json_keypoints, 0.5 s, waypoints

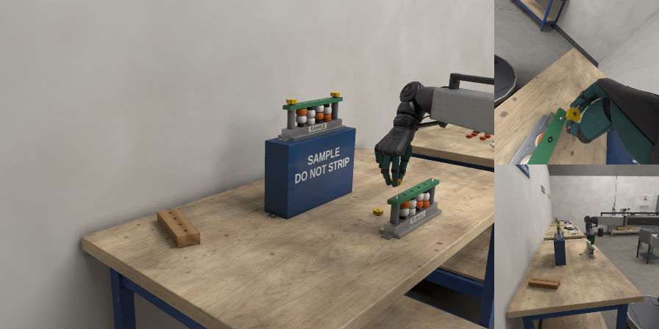R 674 -80 151, 0 0 -100, -18 98 0, 22, tips 15 29 122, 23 66 123, 6 65 122, -8 29 64, -17 31 57. Base. Camera -78 921 526, 79 -55 -27, -58 -82 0
{"arm": {"points": [674.7, -79.9, 271.4, 677.9, -100.9, 151.5, 670.6, -59.9, 151.3], "thumb": [15.4, 29.1, 121.5], "index": [23.4, 66.1, 123.2], "middle": [5.9, 65.4, 122.3], "ring": [-7.8, 28.8, 64.0], "little": [-17.1, 31.0, 56.5]}, "base": [0.0, 0.0, 0.000]}

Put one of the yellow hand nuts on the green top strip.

{"arm": {"points": [667.1, -83.2, 253.8, 668.9, -96.9, 133.9, 664.3, -70.7, 133.7], "thumb": [16.4, 44.1, 116.5], "index": [22.4, 57.1, 121.2], "middle": [6.3, 58.4, 119.7], "ring": [-8.0, 29.1, 62.9], "little": [-16.8, 31.0, 57.7]}, "base": [0.0, -0.1, 0.000]}
